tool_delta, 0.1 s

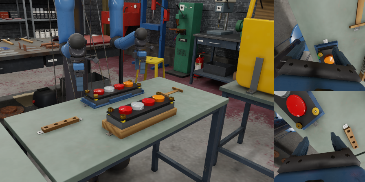R -275 406 1124, 0 100 0, 30 0 -96, 75. L 31 404 1454, 0 100 -1, 32 -1 -95, 92. Base. Camera 525, 1 35 94, 100 -3 0

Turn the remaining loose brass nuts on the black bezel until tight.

R483514498500499486516 L520495498500500483502 B500500500
